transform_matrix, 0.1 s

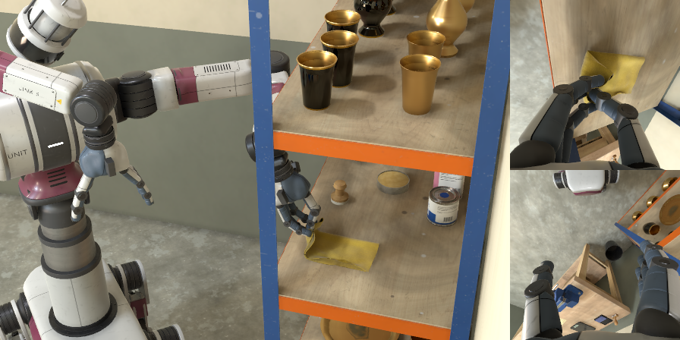R 458 43 258, 0 0 -100, 0 100 0, 126, tips 0 -75 145, 23 74 147, 0 74 147, -23 74 147. L 501 486 59, 30 31 -90, 63 65 43, 0, tips 0 0 144, 23 4 144, 0 -17 149, -23 2 144. Camera 1776 -242 1194, -76 35 -55, 45 89 -4
right matrix: -1.000 0.000 0.001 0.458 0.000 1.000 0.000 0.043 -0.001 0.000 -1.000 0.258; gripper: 0.126; thumb: 0.000 -0.075 0.145; index: 0.023 0.074 0.147; middle: 0.000 0.074 0.147; ring: -0.023 0.074 0.147
left matrix: -0.716 0.632 0.297 0.501 0.698 0.647 0.307 0.486 0.002 0.427 -0.904 0.059; gripper: 0.000; thumb: 0.000 0.000 0.144; index: 0.023 0.004 0.144; middle: 0.000 -0.017 0.149; ring: -0.023 0.002 0.144

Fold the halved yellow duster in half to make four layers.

right matrix: -1.000 0.000 0.000 0.458 0.000 1.000 0.000 0.043 0.000 0.000 -1.000 0.258
left matrix: -0.716 0.657 0.236 0.526 0.698 0.674 0.243 0.508 0.001 0.338 -0.941 0.074; thumb: 0.000 -0.011 0.139; middle: 0.000 -0.002 0.144; ring: -0.023 0.003 0.144
